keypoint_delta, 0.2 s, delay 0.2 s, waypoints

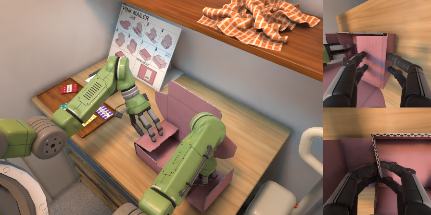R 117 748 408, 1 100 0, -73 0 69, 0, tips 18 0 144, 18 13 142, -18 7 138, -18 -7 139. L -43 694 558, 40 82 -40, -58 57 58, 49, tips 19 30 146, 18 -35 156, -18 -32 154, -18 35 147. Base. Camera 1580, 0 71 70, 100 0 0

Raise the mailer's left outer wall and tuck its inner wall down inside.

R500505499499501499499501499t500514492i500485494m500492497r500508497 L502500499500498498495504503t501513503i500515498m500517497r500498500 B500500500
